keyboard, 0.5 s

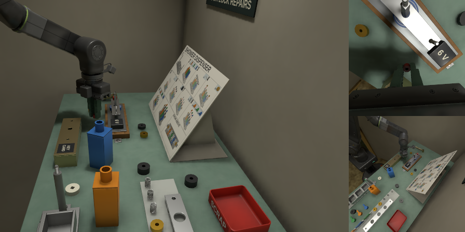R -247 441 853, 0 100 -1, 89 -1 -46, 15. Camera 498, 3 45 89, 100 -8 0

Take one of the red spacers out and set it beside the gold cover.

> a3 f38 s1 e2 x15
